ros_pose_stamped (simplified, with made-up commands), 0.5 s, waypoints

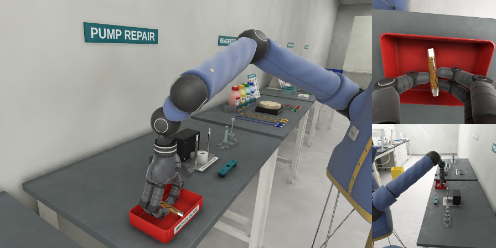R 812 295 832, 0 1 -100, 47 88 1, 12, tips 0 -19 159, 15 15 158, -15 15 162. Camera 715 891 1289, 7 -95 -31, -99 -9 4
pose: {position: {x: 0.8119, y: 0.2947, z: 0.8321}, orientation: {x: -0.240, y: -0.971, z: -0.003, w: 0.001}}
gripper: {position: 0.0119}
thumb: {thumb_x: 0.0000, thumb_y: -0.0192, thumb_z: 0.1588}
index: {index_x: 0.0152, index_y: 0.0153, index_z: 0.1576}
middle: {middle_x: -0.0152, middle_y: 0.0151, middle_z: 0.1617}

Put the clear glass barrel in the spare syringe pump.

pose: {position: {x: 0.8115, y: 0.2951, z: 0.8326}, orientation: {x: -0.240, y: -0.971, z: -0.003, w: -0.001}}
gripper: {position: 0.0258}
thumb: {thumb_x: 0.0000, thumb_y: -0.0254, thumb_z: 0.1586}
index: {index_x: 0.0152, index_y: 0.0234, index_z: 0.1592}
middle: {middle_x: -0.0152, middle_y: 0.0243, middle_z: 0.1601}
